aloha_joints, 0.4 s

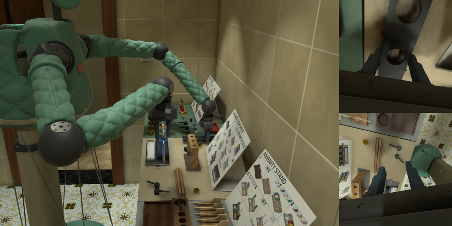R joints 55 70 -60 135 -102 95 126, 541 -323 312, 0 0 -100, -90 -43 0, 41. L joints 84 35 -121 82 89 -55 -132, 834 242 29, 0 0 -100, -2 -100 0, 55. Torso joints 848. Base. Camera 516 -1446 835, 4 93 -35, 100 -4 1
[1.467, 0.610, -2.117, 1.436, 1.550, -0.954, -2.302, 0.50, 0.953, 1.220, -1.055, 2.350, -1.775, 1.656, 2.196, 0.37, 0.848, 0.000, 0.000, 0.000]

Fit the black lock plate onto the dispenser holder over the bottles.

[1.529, 0.644, -2.116, 1.530, 1.547, -0.996, -2.133, 0.41, 0.954, 1.221, -1.054, 2.352, -1.773, 1.657, 2.196, 0.37, 0.847, 0.000, 0.000, 0.000]
